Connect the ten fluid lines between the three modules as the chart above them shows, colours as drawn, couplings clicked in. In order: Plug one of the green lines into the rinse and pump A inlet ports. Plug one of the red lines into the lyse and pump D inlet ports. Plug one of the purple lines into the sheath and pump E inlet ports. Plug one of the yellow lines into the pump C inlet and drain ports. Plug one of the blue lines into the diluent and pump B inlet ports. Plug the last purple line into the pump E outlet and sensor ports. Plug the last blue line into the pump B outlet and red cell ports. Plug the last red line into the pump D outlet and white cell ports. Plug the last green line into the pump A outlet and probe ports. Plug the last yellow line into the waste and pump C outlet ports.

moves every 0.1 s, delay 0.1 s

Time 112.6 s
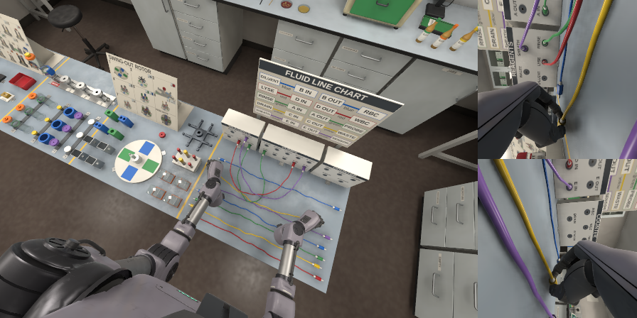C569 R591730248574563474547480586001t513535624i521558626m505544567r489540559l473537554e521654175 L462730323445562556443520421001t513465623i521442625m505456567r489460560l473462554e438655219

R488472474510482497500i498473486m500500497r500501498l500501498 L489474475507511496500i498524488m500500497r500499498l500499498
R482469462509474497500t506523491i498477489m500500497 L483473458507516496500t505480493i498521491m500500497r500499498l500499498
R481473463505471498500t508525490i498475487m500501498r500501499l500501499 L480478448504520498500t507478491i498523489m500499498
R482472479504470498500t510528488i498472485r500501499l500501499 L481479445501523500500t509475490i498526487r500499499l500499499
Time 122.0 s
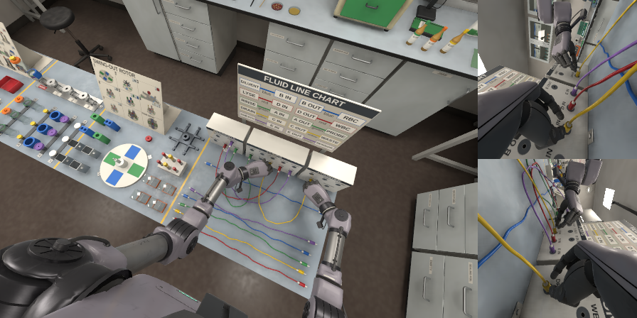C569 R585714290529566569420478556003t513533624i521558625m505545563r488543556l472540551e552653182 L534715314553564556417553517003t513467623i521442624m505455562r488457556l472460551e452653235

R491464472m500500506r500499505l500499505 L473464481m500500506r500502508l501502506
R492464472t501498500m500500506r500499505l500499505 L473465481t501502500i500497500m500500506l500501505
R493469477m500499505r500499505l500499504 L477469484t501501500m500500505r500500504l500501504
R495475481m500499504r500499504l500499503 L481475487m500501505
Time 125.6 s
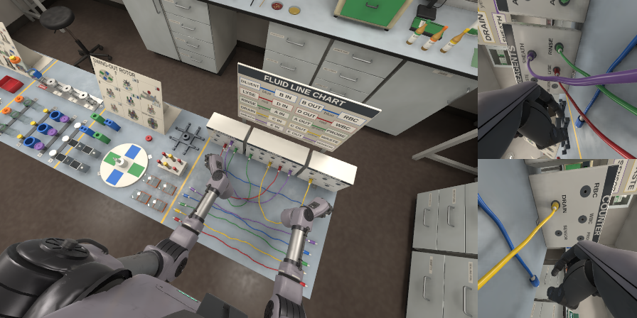C569 R599721260571562468555480581009t515529624i522564625m505544574r489540566l473537559e527654185 L460721325431563536469520407010t515471625i522436626m505457574r489460566l473463560e445654223

hold
R500511500 L501511500
R500521501 L503520500
R500521501 L503521500
R500515501 L502515500
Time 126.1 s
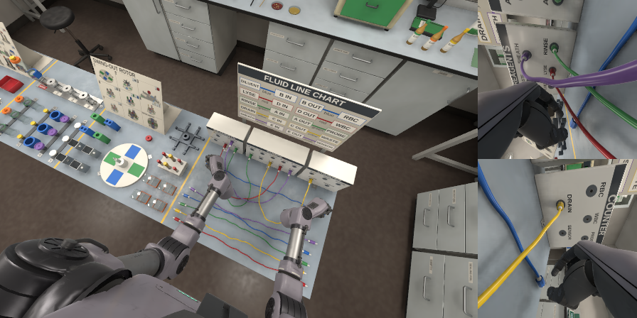C569 R599725260571562468555480581009t515529624i522564625m505544574r489540566l473537559e529654188 L460725325431563536469520407010t515471625i522436626m505457574r489460566l473463560e447654225

R500511500 L500511500
R500508500 L500508500
R500504500
L499502499
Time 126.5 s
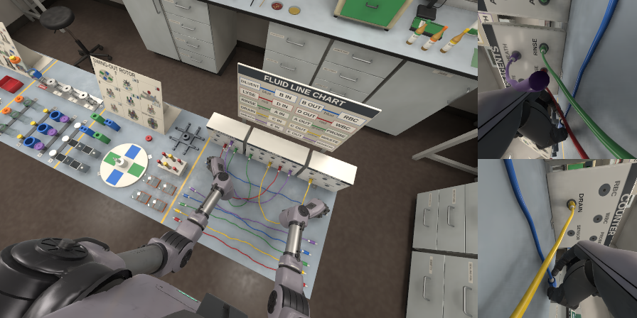C569 R599730260571562468554480581009t514529624i522564625m505544574r489540566l473537559e530654192 L461730325431563536469520407009t514471625i522436626m505457574r489460566l473463560e449654229

L499502499
Rt502501501 Lt502497500i500503500
Rt502504500i500497500 Lt502494500i500506500
R500502499 Lt502494500i500506500
Rt502505500i500496500 Lt501494500i499507499
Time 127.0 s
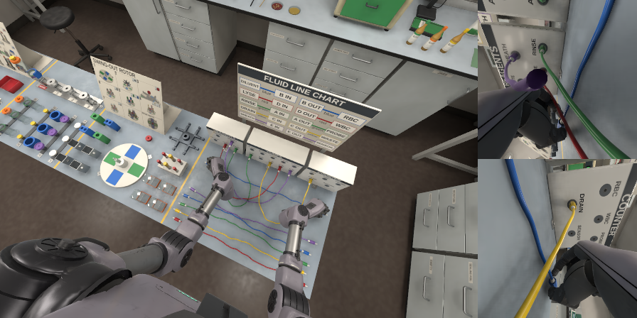C569 R599730260571562468555480581007t513531624i522563625m505544574r489540566l473537559e530654192 L461730325431563536469520407005t514467625i522438626m505457574r489460566l473463560e449654229

Ri500496500 L499502499t501499500
Rt501504500 Lt501494498i499509497m500500499r500500499l500500499
Rt501501500i500499500 Lt502488496i499514495m500500497r500500497l500500497
Rt502506498i500495498m500500499r500500499l500500499 Lt502483494i498518493
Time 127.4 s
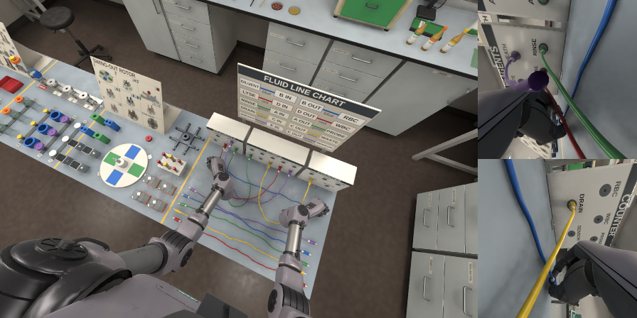C569 R599730260571562468554480581003t514534624i522560626m505544574r489540566l473537559e530654192 L461730325431563537469520407003t514466625i522440626m505456574r489460566l473463560e449654229

Rt502511496i499489496m500500497r500500497l500500497 Lm500500497r500500497
Rt502513495i499486494 Lt503485495m500500497r500500497l500500498
Ri499486495m500500497r500500497 Lm500500497l500500498
Rt502511497m500500497r500500497l500500498 Lm500500497r500500497l500500498
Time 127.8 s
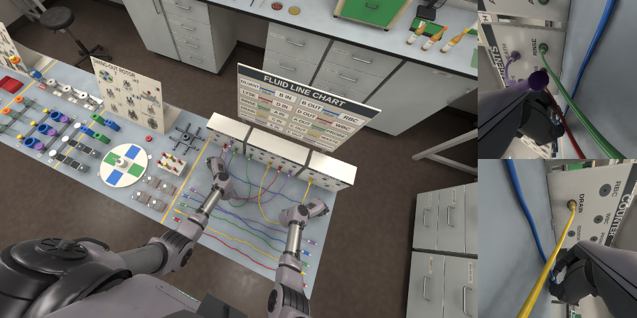C569 R599730260571562468554480581000t514537623i522560625m505544572r489540563l473537557e530654192 L461730326431563537469521407000t512464624i521441626m505456570r489460562l473463556e449654229

Rm500500497l500500498 Lm500500497r500500497l500500498
Rm500500497r500500497l500500498
Rm500500497r500501497l500501498 Lm500500497r500499497l500499498
R499501497t504514495i499484493m500500497l500501498 L499501498t504483494i498520492m500500497l500499498
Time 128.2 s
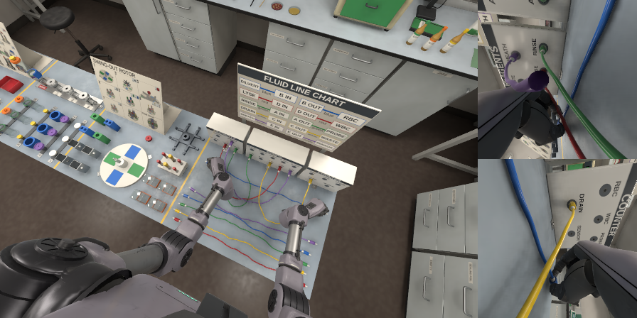C569 R599730260571562468554480581000t513537624i522560625m505544568r489540560l473537555e530654192 L461730326431563537469521407000t512464624i521441626m505456567r489460558l473463554e449654229

R498497496t504520492i498478490m500500497r500501498l500501498 L499498496t505478491i498525488
R498493495i498477490m500500497r500501498l500501498 L498493495t505477491i498526488m500499498r500498499l500499498
R498491496t504514495i499484494 L498490496t505480493i498522490
R498492497t504508498i499490497m500501498r500501498 L499491497t506487496i499515494m500499499l500499499
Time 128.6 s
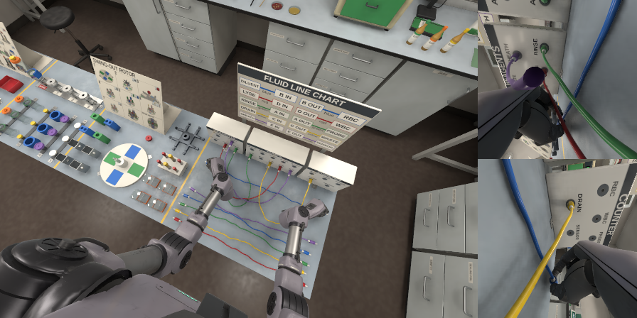C569 R598728259571563468554480581000t512537623i521559625m505544564r488542557l473539552e529654189 L460728324431563536469520407000t510463624i521443626m505456563r488458556l473461552e447654226

R498495498t505508498r500501499l500501499 L499495498t506490497i499512495l500499499
hold
Rt504510497 Lt505489497l500499500
hold
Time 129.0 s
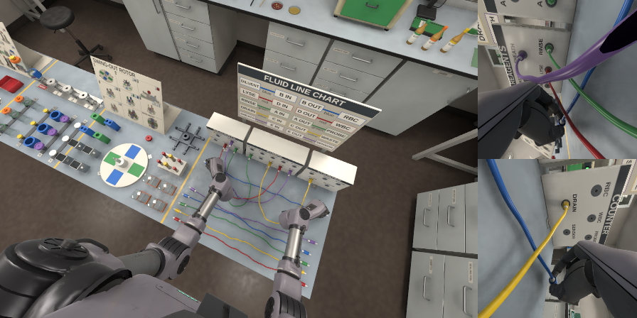C569 R598726258571563468555480581001t514535624i521559625m505545563r488543556l472540551e528654187 L460726323431563536469520407001t512465624i521443626m505455563r488457556l472460551e447654225

R499498498501499500500 L500498498501501499500t504487496i499513495
R495487489506496498500t502512496i499489495 L496488489506505496500t504486496
R488477476511492497500 L491478477510509493500i499513495
R480481461509488498500t503513496i499487495 L484481462508513493500t504484495i499515494
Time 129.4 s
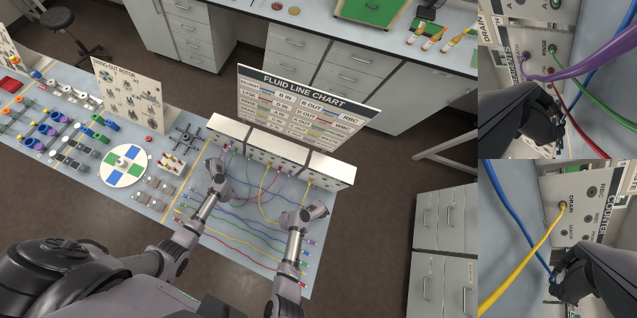C569 R597724257573563472552476582001t514535624i521559625m505545563r488543556l472540551e526655183 L460724322434563541467524409001t512465624i521443626m505455563r488457556l472460551e445654220

R477487452506484498500t504515495i499485494 L481486454506516495500t504482494i499518493
R475492447502481499500t504518494i498482493 L478492449503519497500t504479492i498520491
R473493444500479499500t504521492i498480491 L478493447501522499500t505477491i498523489
R471492444498477500500t504523491i498477490 L477494448499524501500t506475490i498525488
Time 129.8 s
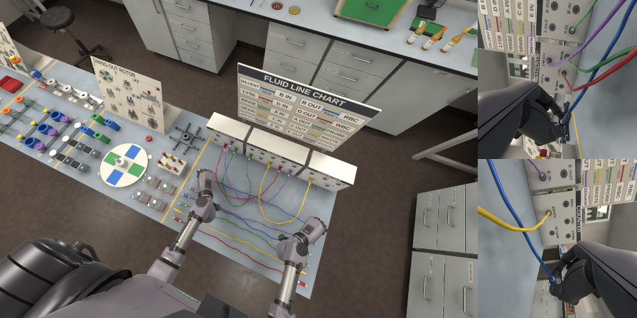C569 R588718240577563493534468589001t514536624i521559625m505545563r488543556l472540551e516650156 L453718305450564558451534420000t511464624i521443626m505455563r488457556l472460551e431650196

R470491452497476502500t506525489i498475488 L480493454498524501500t507473489i498528486
R469486485502477504500 L488488470498525501500
R468483522508479506500 L497484489500524501500i498527486e466485492
R471482547510480506500 L507482514502524501500t510473489e464496514
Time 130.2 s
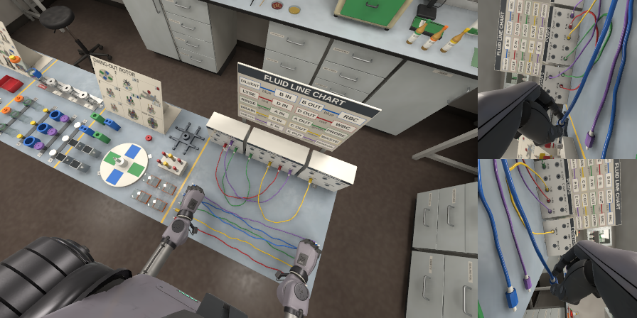C570 R574713224574565518504470595000t512537623i521558625m505545563r488543556l472540551e512638132 L446714287472565570426532441000t508463623i521444626m505455563r488457556l472460551e412639181

R477483551510480505500e507511514 L515484526503525500500e459503535
R477483556511479505500e507515522 L518482536504524501500e469508541
R476482562511477506500 L519483540504524502500
R476483563509476506500 L521482542503523503500t512474489
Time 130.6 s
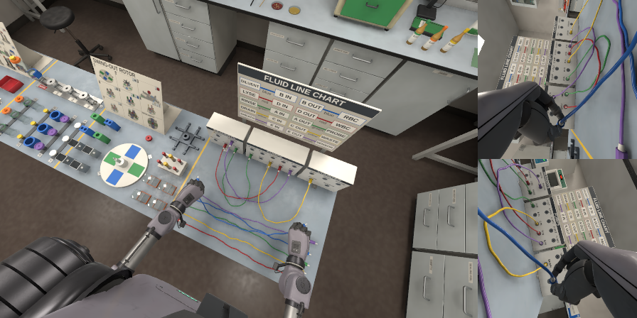C569 R563706246559565547480455587000t512537623i521558625m505545563r488543556l472540551e512642138 L452707296498562579410532472000t507463623i521444626m505455563r488457556l472460551e398639192

R475483564508475505500 L522481545502523503500
R475483564507475504500 L523480546500521504500
R476482563506475504500 L524480547499518504500
R479483558504476504500 L523481544499514504500
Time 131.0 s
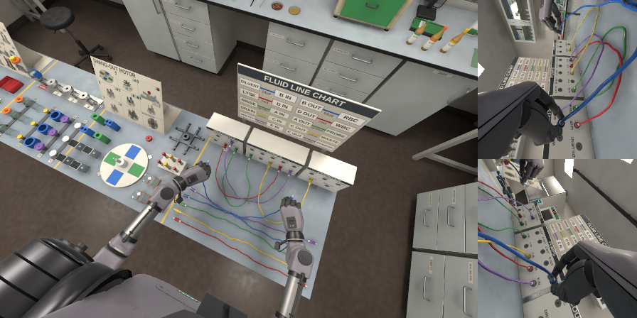C569 R552699273535561571456444570000t512537623i521558625m505545563r488543556l472540551e515650156 L462700314520560577404528504000t508463623i521444626m505455563r488457556l472460551e396645211

R483487547502480503500t509524489i498475487 L518485535498510503500
R488491533501486502500 L512490523498507502500t513474489
R492494522500491501500 L508493515499504501500t512482494i498518492
R496497511500495501500t508524490i498476488 L504496507t512488497i499513495r500500499
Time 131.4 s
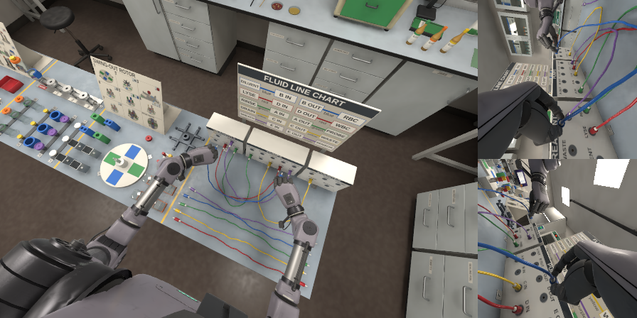C569 R544693295510559580440439552000t512537623i521558625m505545563r488543556l472540551e522654176 L471693329530563572405523520000t509463624i521444626m505455563r488457556l472460551e402649230

Rt508516495i499483493 Lt510487496
Rt507510497i499489496
Lt503485495
Rt505512496
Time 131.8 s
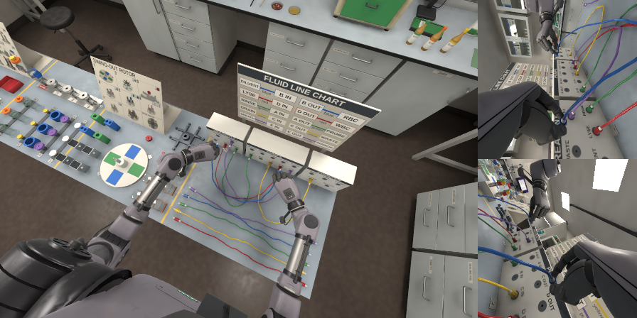C569 R543692297507559581439439550002t515535624i521559625m505545563r488543556l472540551e522654178 L472692330531563571405523520002t515466625i521442626m505455563r488457555l472460551e402649230

Rt503512496
B500501500
B500509500
B500522500
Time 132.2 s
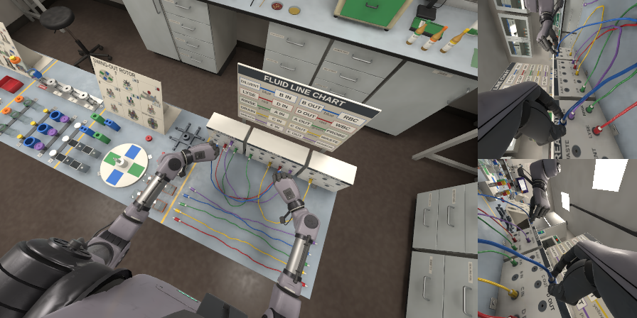C569 R543693297507559581439439550002t516535624i521559625m505545563r488543556l472540551e522654178 L472692330531563571405523520001t514465625i521442626m505455563r488457555l472460551e402649230

R497500501 Lt502486495i499514494r500500501 B499533500
B499534500
B500524500
Rt501512496
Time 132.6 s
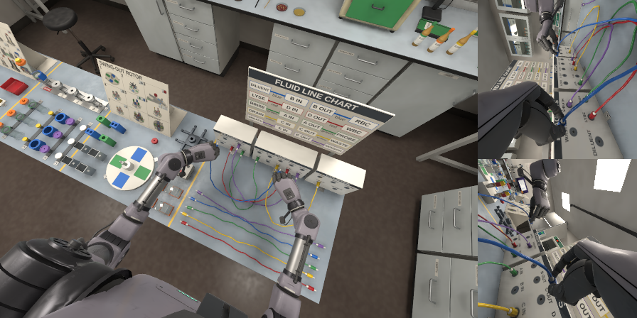C569 R543693297507559581439439550002t516535624i521559625m505545563r488543556l472540551e522654178 L472692331531563571405523520001t513465624i521443626m505455563r488457556l472460551e402649230

hold
hold
hold
hold
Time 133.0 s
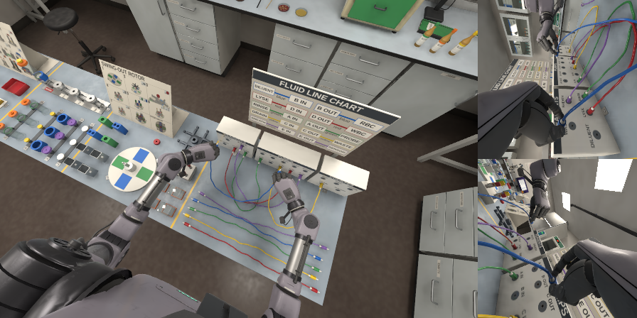C569 R543693297507559581439439550001t514535624i521559625m505545563r488543556l472540551e522654178 L472692330531563571405524520001t512465624i521443626m505455563r488457556l472460551e402649230

hold
hold
hold
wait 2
R494519507 L502519504
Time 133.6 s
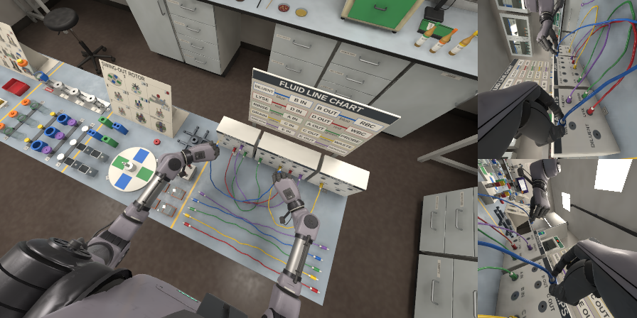C569 R543693297507559581439439550001t514535624i521559625m505545563r488543556l472540551e522654178 L472692330531563571405523520001t512465624i521443626m505455563r488457556l472460551e402649230

R487538515 L503538508499500501500
R484546520499499500500 L504547510498500501500
R485543519t503515495i499486494 L504545510t503483495i499516494
R489537517t504517494i499484493 L505538511t503481493i498519492
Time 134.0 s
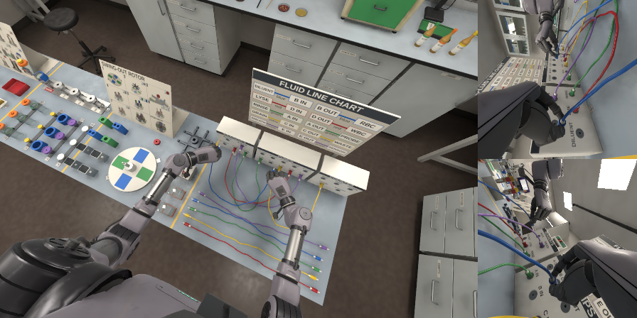C569 R538707303507559580438439550001t514535624i521559625m505545563r488543556l472540551e525654185 L473707334530564570405523520001t512465624i521443626m505455563r488457556l472460551e408651234

R494529516t504520493i498481492 L505528512499500501500t504478492i498521490
R499518514t505522491i498479490 L505517511t506476491i498524489
R502510511t505525490i498477489 L505509509t508474490i498526487
R502506508t506526489i498476488 L503505507t508476491i498524488
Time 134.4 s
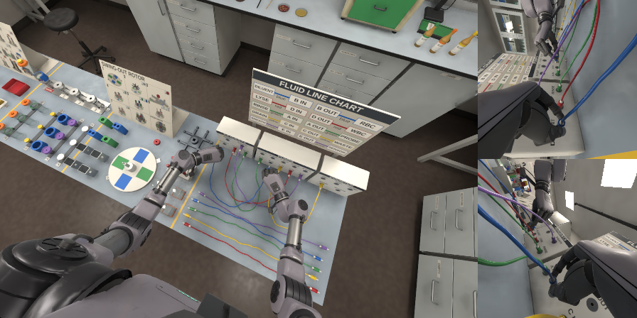C569 R536718310507559580438439550000t512536623i521558625m505545563r488543556l472540551e534652199 L476718339530565570405522520000t509463623i521444626m505455563r488457556l472460551e417651244

R502504507t506518493i499482492 L502503506t508485495i499516493r500500499
R502502505t506510497i499489496 L502502505t508489497i499513495
R502502503 L502502503
R502500502 L501501502
